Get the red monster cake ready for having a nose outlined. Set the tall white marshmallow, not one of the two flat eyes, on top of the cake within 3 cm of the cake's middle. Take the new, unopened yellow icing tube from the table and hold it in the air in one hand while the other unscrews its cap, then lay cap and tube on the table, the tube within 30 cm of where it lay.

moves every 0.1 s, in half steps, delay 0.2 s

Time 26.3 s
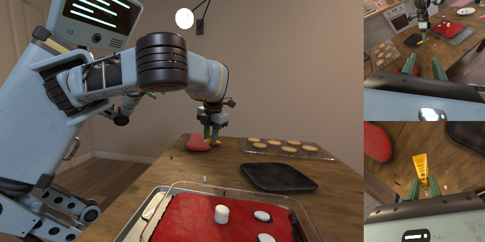C511 R533553423500597526563520425025e496490341 L480513471566540436425543450040e408550542

R499490508503532511500 L540516456521502492500
R497488508500532513500 L542516457521500492500e540484467
R497488508500534513500 L542516457523500493500e539482464
R497490508503534511500 L540516456523500493500
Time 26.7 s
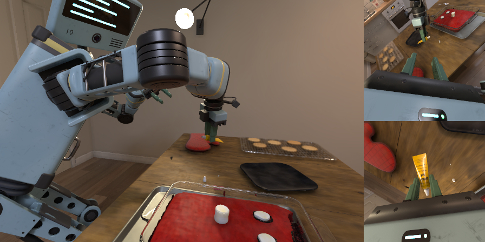C511 R532550425498596528540526412025e496489342 L489517461567547443427555459040e418545536

R497490509503534511500e501500503 L540514456522500490500
R497490509502532513500e501500503 L542516457522502490500
R499490510502532513500e501500503 L540516461523502493500
R499488508501534511500 L540516463523500493500
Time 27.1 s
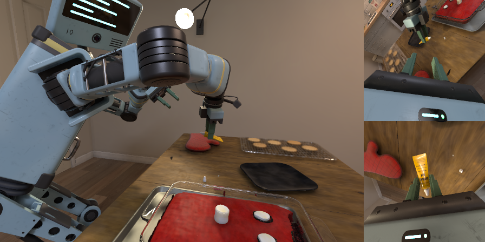C511 R532548427496595530513530406025e497488342 L498521451570552451431566470040e426541528

R497490508500534513500 L541520465521500492500
R497490509502532513500 L542522470521500492500
R499490510503532511500 L545524473521502492500
R499490510503534511500 L547528473521502492500
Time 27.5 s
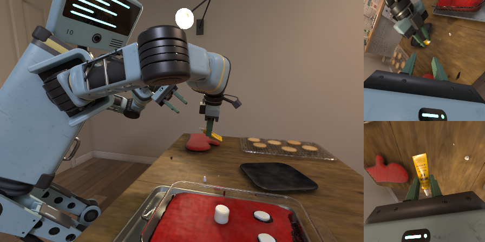C511 R531545429495595532486531406025e497487343 L507525442573556460435574483040e433535520

R499490510503532511500 L540526480519500494500
R499490510501528511500 L532522487515500494500
R498492506499520508500 L523516495510500495500
R499496504501514504500 L514510496507500498500
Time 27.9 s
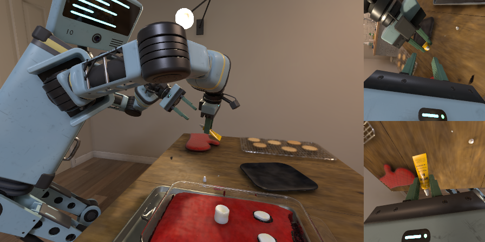C511 R531543431495594535460530413025e497485344 L517531437576558469439579496040e437531513

hold
hold
hold
hold
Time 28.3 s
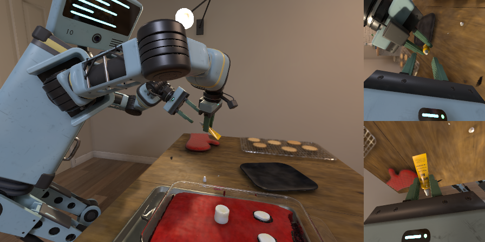C511 R531542432495593536449528419025e497484344 L520533436577558472440580501040e438530511

L500502500
hold
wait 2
L501500498503504499500
L503504497508506496500
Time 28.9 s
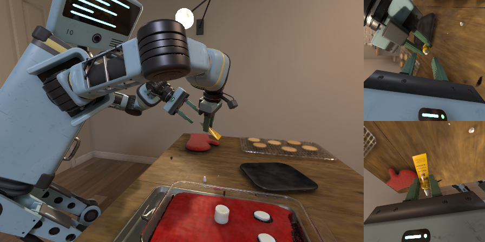C511 R531542432495593536449528419025e497484344 L520533436577558472440580501040e438530511

L506508496515510494500
L509510492520516492495
L511510491522518490500
L511514493524518491495
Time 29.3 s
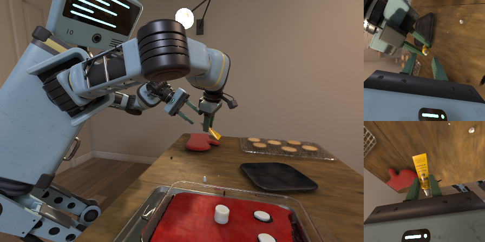C511 R531542432495593536449528419025e497484344 L521534435577557472443581508040e438529511

L513514492522518490495
L517512493520516490500
L515510494515512494495
L509506497509508497500
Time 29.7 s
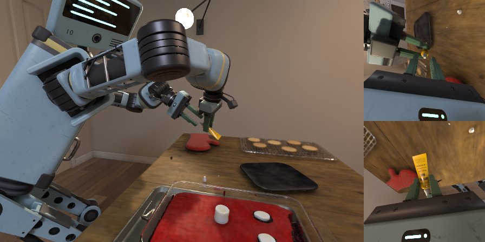C511 R531542432495593536449528419025e497484344 L523537433577556471451582530030e439526511

L503502497
hold
L500500500500500500500
L500500500500500500495
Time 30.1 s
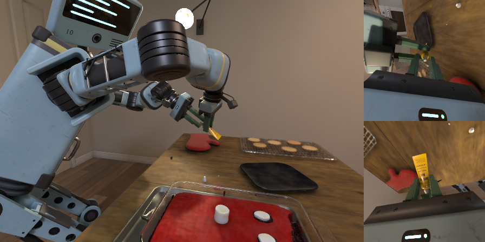C511 R531542432495593536449528419025e497484344 L526538432577556471457581540025e440524510

hold
L500500500500500500495
hold
L500500500500500500495
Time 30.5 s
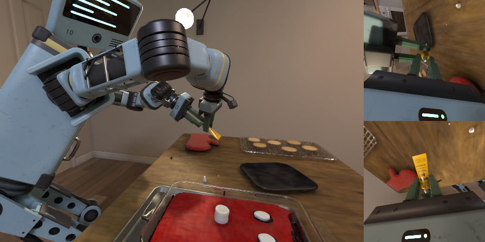C511 R531542432495593536449528419025e497484344 L526538432577556471457581540020e440524510

hold
L500500500500500500497
hold
L500500500500500500497
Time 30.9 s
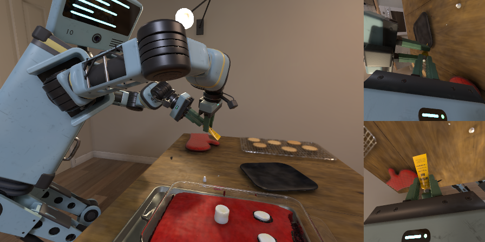C511 R531542432495593536449528419025e497484344 L526538432577556471457581540010e440524510

hold
hold
L499500502478482510500
L499500502452464518500e495526490
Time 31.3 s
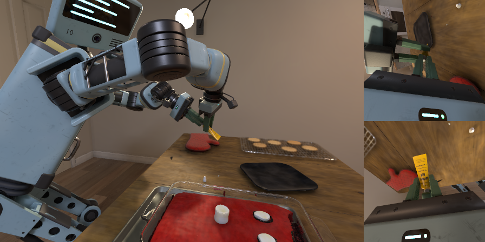C511 R531542432495593536449528419025e497484344 L526538432577556471457581540009e440524510

L500500500436454523500e494530487
L500500500428448527500
L500500500423444529500
L500500500421442529500e490540473
